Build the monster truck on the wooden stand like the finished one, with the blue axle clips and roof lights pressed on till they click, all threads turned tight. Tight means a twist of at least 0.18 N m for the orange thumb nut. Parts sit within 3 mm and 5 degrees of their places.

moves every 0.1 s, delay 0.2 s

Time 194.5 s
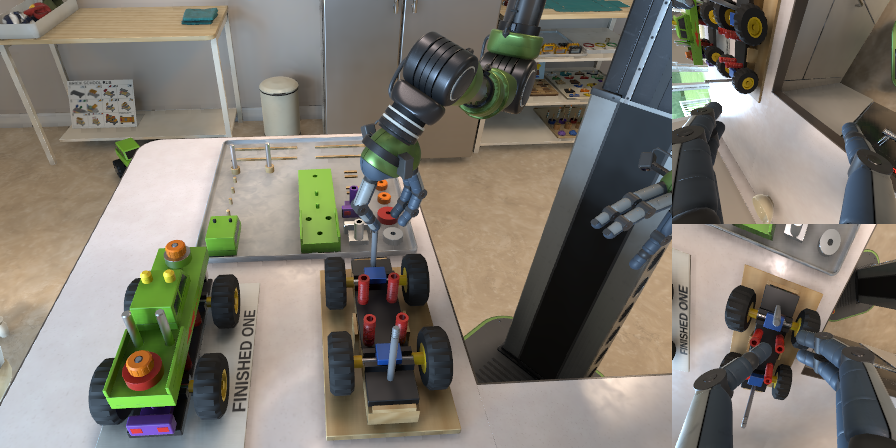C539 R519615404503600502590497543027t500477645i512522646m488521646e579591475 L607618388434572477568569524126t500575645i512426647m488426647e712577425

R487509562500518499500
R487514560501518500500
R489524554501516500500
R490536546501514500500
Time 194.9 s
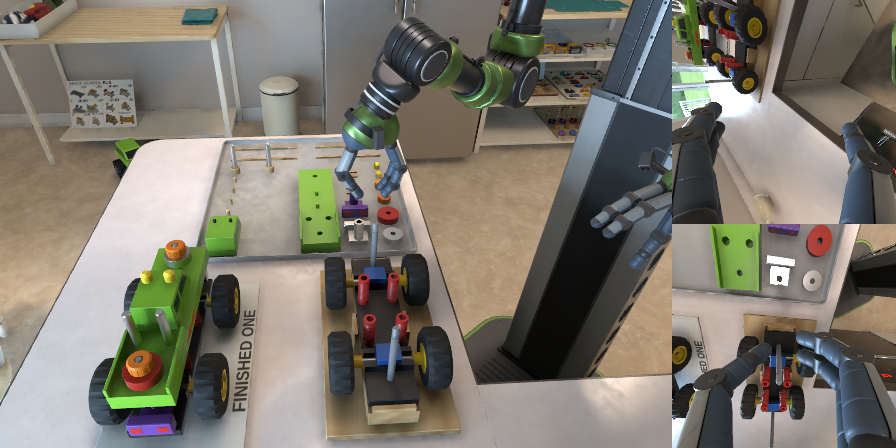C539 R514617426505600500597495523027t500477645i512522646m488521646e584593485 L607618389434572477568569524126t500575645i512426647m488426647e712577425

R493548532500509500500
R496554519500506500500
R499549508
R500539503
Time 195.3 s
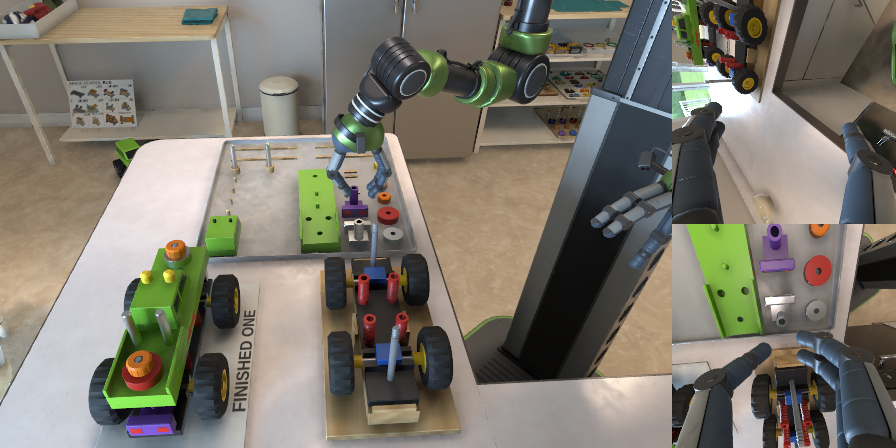C539 R510630441505600500600495507027t500477645i512522646m488521646e591593493 L607618389434572477568569524126t500575645i512426647m488426647e712577425

R500523500
hold
R501502500
hold
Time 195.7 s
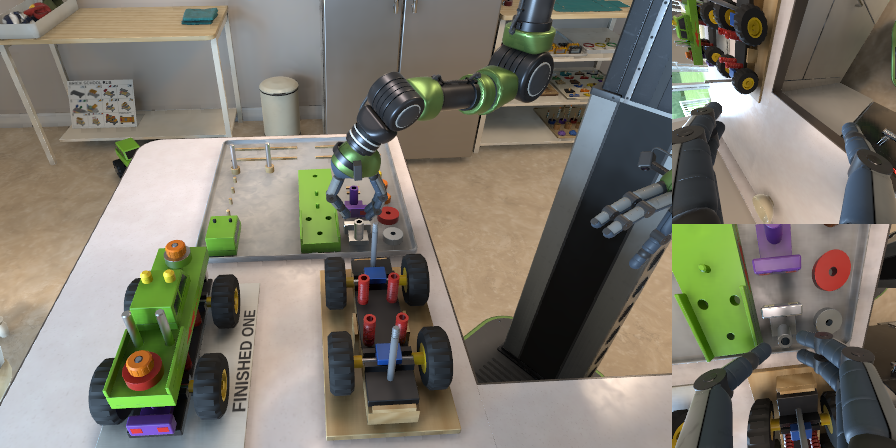C539 R510643442505600500600495506027t500477645i512522646m488521646e593593494 L607618389435572477568569524126t500575645i512426647m488426647e712577425

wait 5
R500500500
hold
hold
hold
R501507500
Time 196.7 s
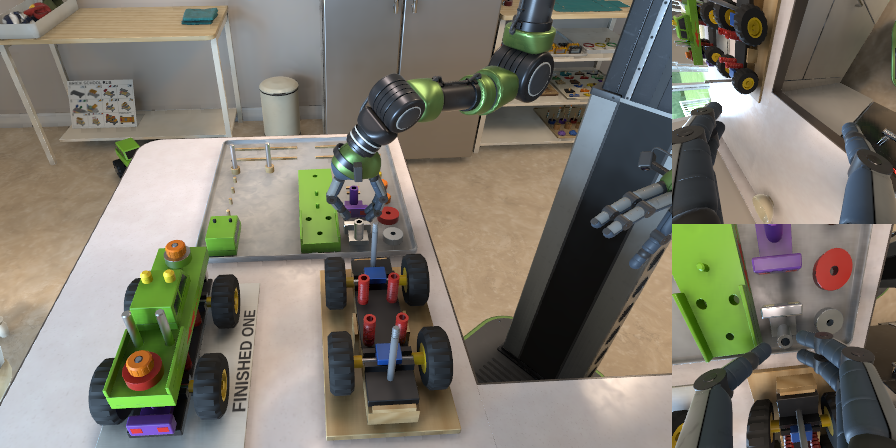C539 R510643442505600500600495506027t500477645i512522646m488521646e593593495 L607618389434572477568569524126t500575645i512426647m488426647e712577425

R501515499501499500500t500504500i500497500m500497500
R501520499t500505500i500496500
R501519499i500496500m500496500
R501512500t500505500i500496500m500496500
Rt500505500i500496500
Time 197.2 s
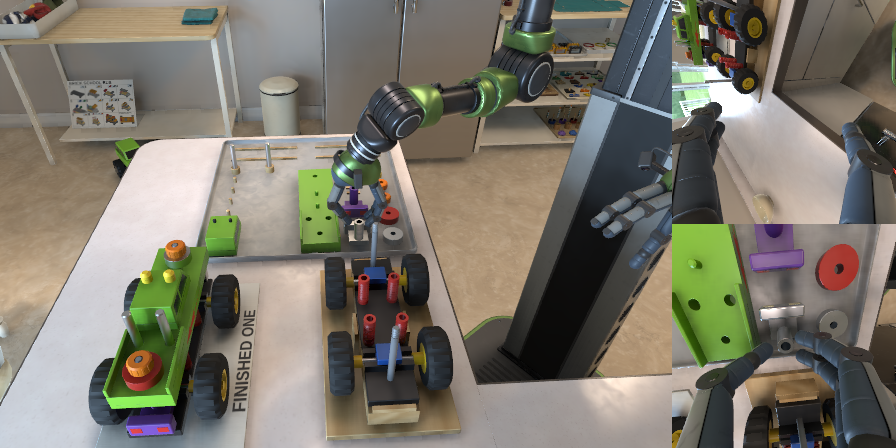C539 R510648441505600501600495506022t500480645i512520646m488519646e593593494 L607618389434572477568569524126t500575645i512426647m488426647e712577425

R500501501t500505500i500496500m500496500
Rt500502500i500496500
Rt500499500i500501500m500496501
Rm500496501
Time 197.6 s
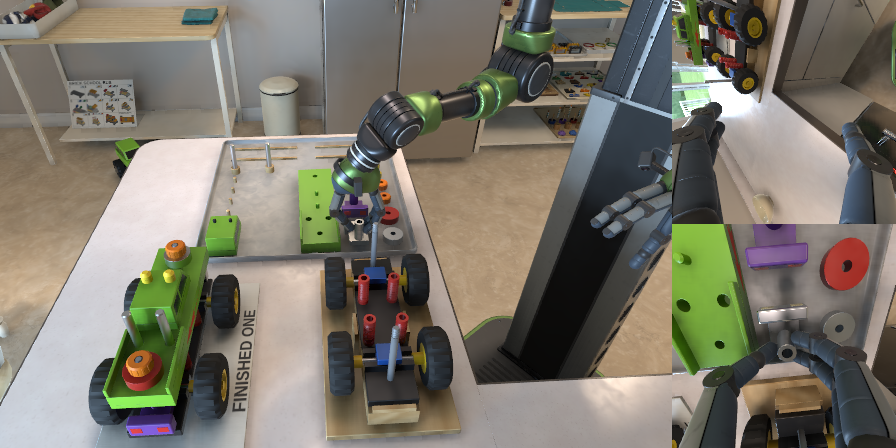C539 R510651441505600501600495507013t500485646i512516647m488515646e593593494 L607618389434572477568569524126t500575645i512426647m488426647e712577425

Rm500495500
Rt500508497i500494498m500497498
Rt500513495i500490497m500495497
Rt500510496i500492498m500497498
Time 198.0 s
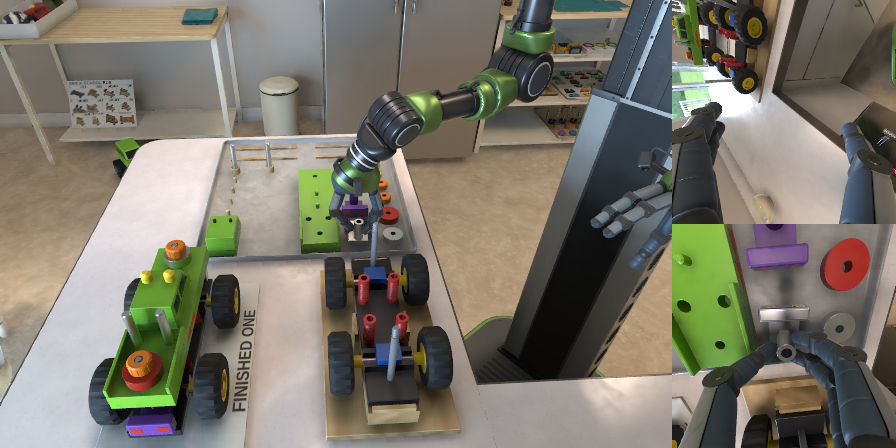C539 R510651441505600501600495507013t500484646i512517647m488512647e593593494 L607618389434572477568569524126t500575645i512426647m488426647e712577425

Rt500509496i500491497m500494497
Rt500510496i500489497m500493497
Rt500511496i500488496m500492497
R501498500
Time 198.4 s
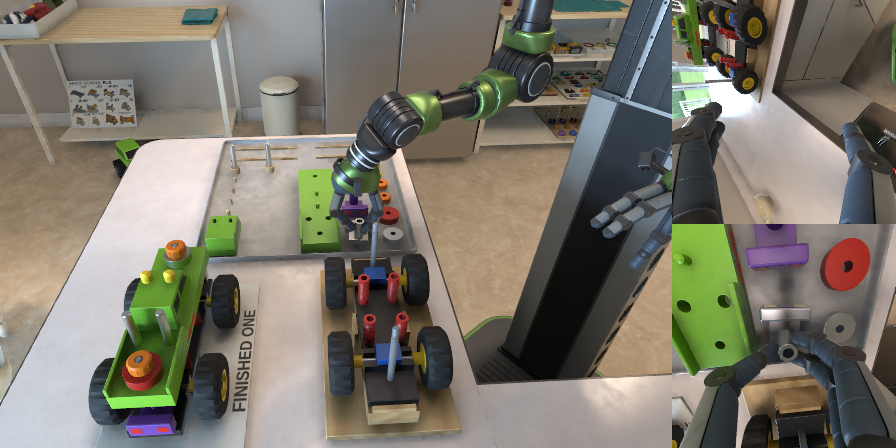C539 R510651441505600501600495507009t500488644i512516646m488512646e593593494 L607618389434572477568569524126t500575645i512426647m488426647e712577425

R501488500t500511495
R501475499
R502460494
R503450487
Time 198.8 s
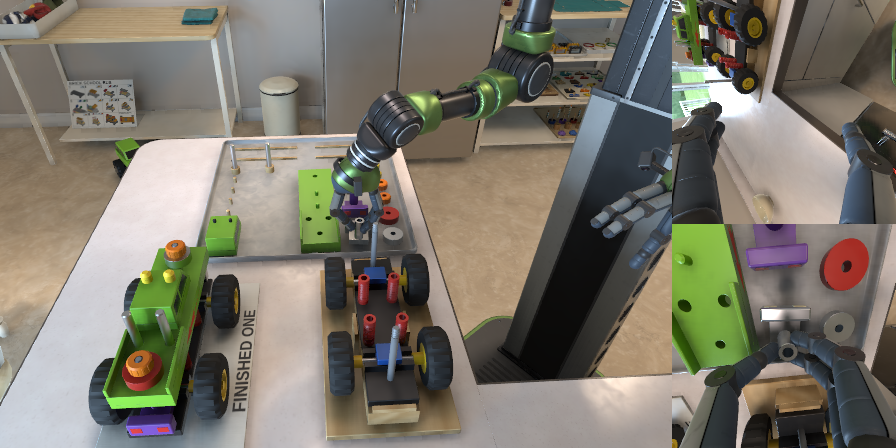C539 R510650441505600501600495507008t500488645i512515647m488511646e593593494 L607618389435572477568569524126t500575645i512426647m488426647e712577425

R504447476
R505450467t500512495i500486495m500491497
R506453461500500500500t500514494i500485494m500490496
R506455459t500516493i500484493m500489495
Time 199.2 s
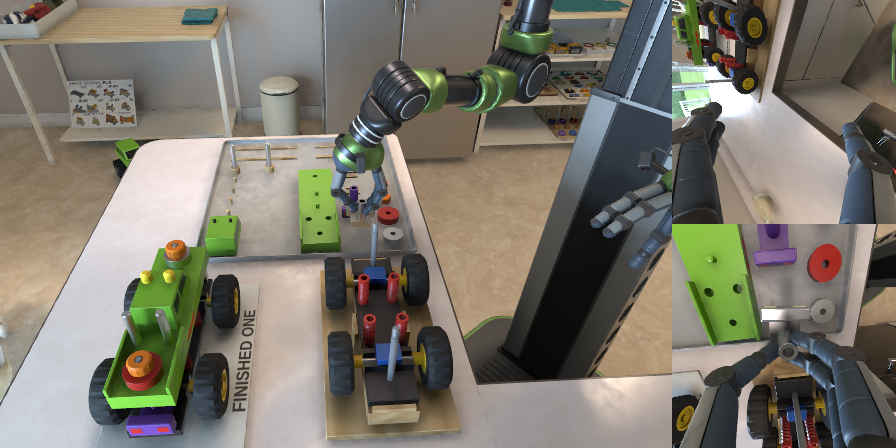C539 R511634437505600500600495507008t500488644i512515647m488511646e591593492 L607617389434572477568569524126t500575645i512426647m488426647e712577425

R506455458
R506455458
R507456458
R507462460
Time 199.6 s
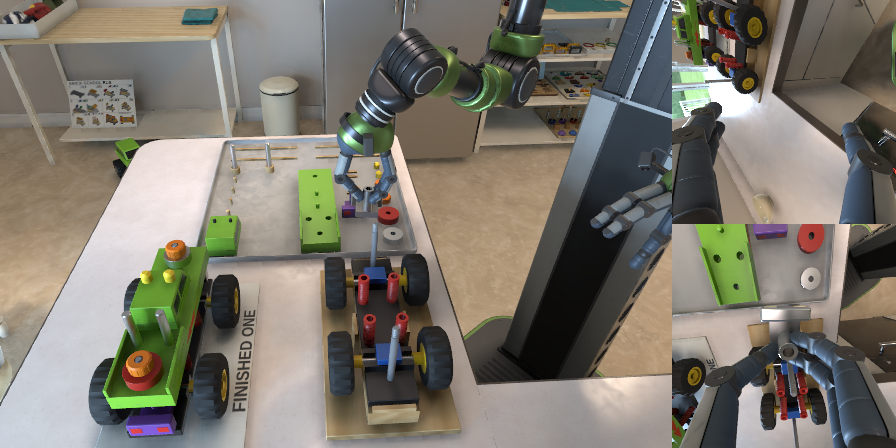C539 R513618423504600501600496507007t500488644i512515646m488510645e582592483 L607618389435572477568569524126t500575645i512426647m488426647e712577425

R505482468
R504502480
R502510491
R501506498499499500500
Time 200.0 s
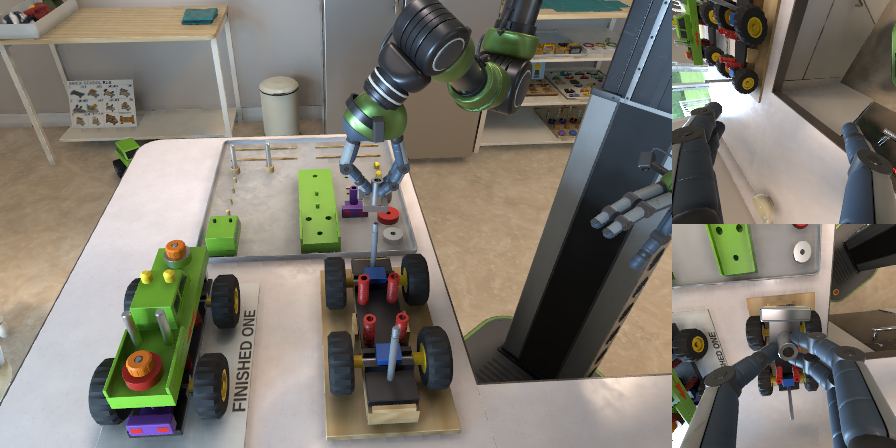C539 R515606408505600501600495507007t500488644i512515646m488510645e575589470 L607618388435572477568569524126t500575645i512426647m488426647e712577425

hold
hold
Rt500515493i500483493
hold
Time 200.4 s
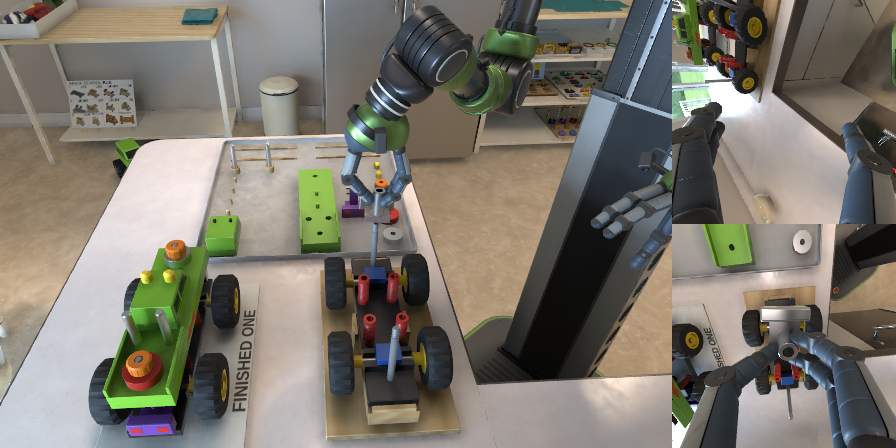C539 R515608406505600500600495507007t500488644i512515646m488510645e575589470 L607618389434572477568569524126t500575645i512426647m488426647e712577425

hold
R500501500503497499500
R499503498506494498500
R499504498506494498500
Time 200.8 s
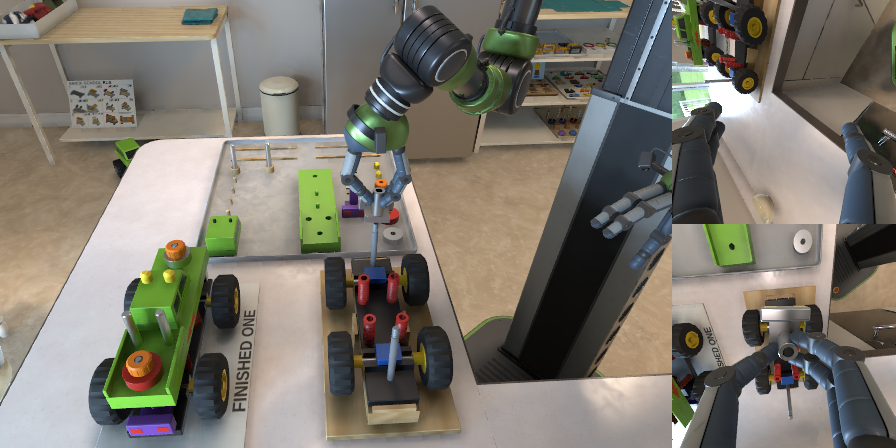C539 R515608406505600500600495508007t500488644i512515646m488510645e575589470 L607618389435572477568569524126t500575645i512426647m488426647e712577425

R499504499504495499500
R500506500
R500508501501499500500
R501516501
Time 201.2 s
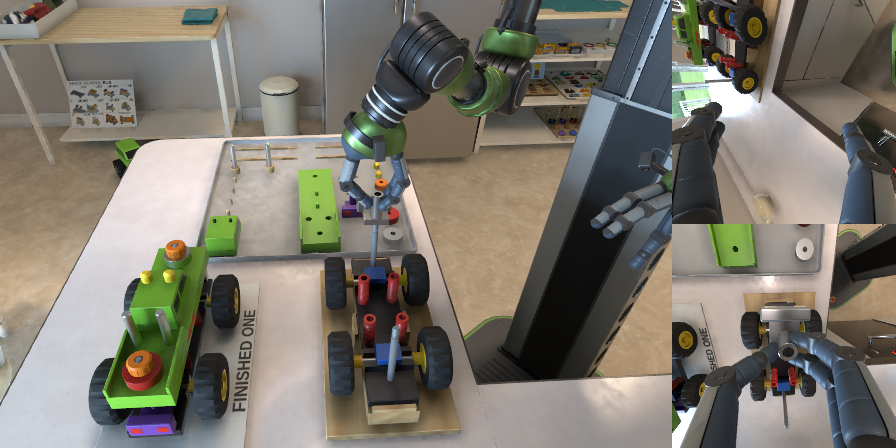C539 R515609405507600507599493513007t500488644i512515646m488510645e574588468 L607618389435572477568569524126t500575645i512426647m488426647e712577425

R501523501
R501530501
R501535501
R501537501t500515494i500482492m500491496
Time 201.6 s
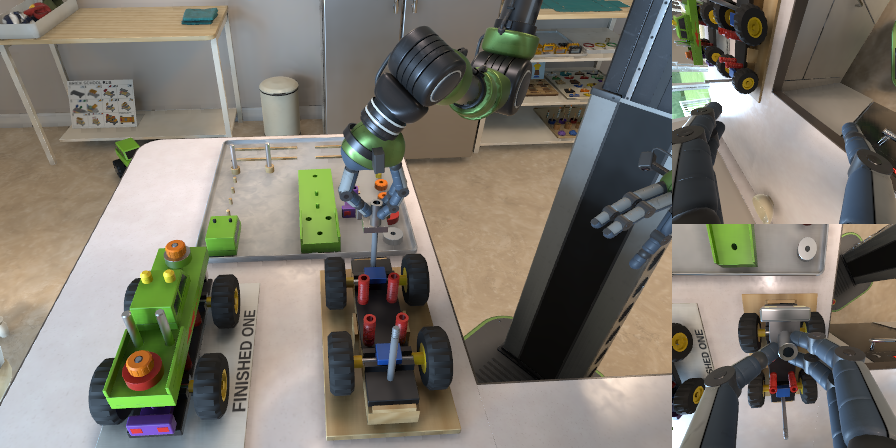C539 R515614405507599508599492514007t500488644i512515646m488510645e575589469 L607618389434572477568569524126t500575645i512426647m488426647e712577425

R501537501
R501536501
R501534501
R501527501
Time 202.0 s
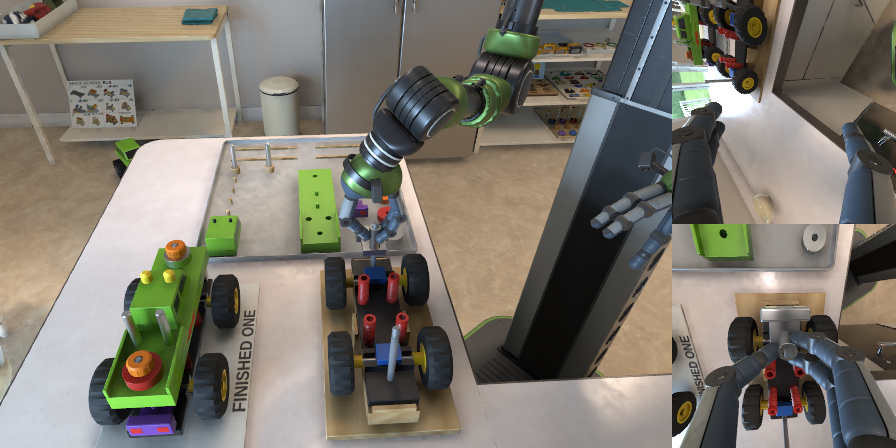C539 R515627405507599508599492514007t500488644i512515646m488510645e577590472 L607618389435572477568569524126t500575645i512426647m488426647e712577425

R501519501
R500510501
hold
hold
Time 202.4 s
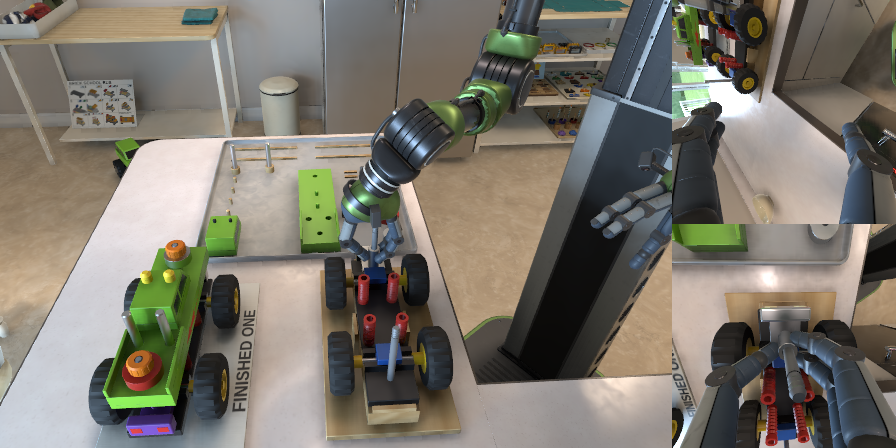C539 R515638405507599508599492514007t500488645i512515646m488510645e578590473 L607618389435572477568569524126t500575645i512426647m488426647e712577425

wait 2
Rt500508497i500490496m500496498
R500500502t500499500i500499500m500499500
Rt500498500i500501500m500501500
Rt500497500i500502500m500502500
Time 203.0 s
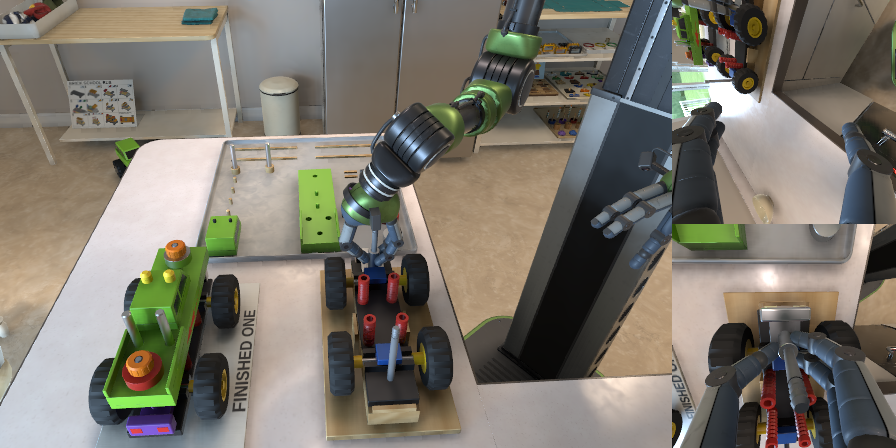C539 R515638405506599508599492514007t500488645i512515646m488510645e578590474 L607618389434572477568569524126t500575645i512426647m488426647e712577425

Rt500497500i500504500m500504500
R501497501t500495500i500504500m500506500
R501487501i500504500m500507501
R501474502t500496501i500501500m500505501
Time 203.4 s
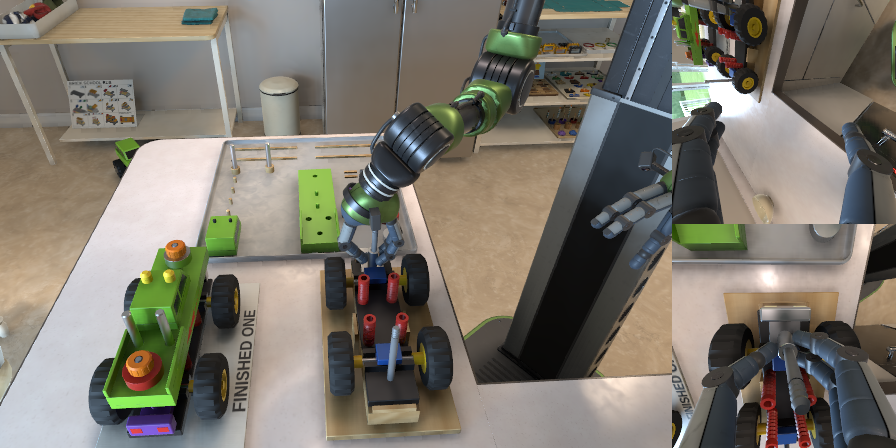C539 R515639405507599508599492514014t500485645i512518647m488513645e578590474 L607618389435572477568569524126t500575645i512426647m488426647e712577425

R500459505i500499500
R500451511499501501500
R498457526499503501500
R497473542499505500500t500498500i500501500m500503500
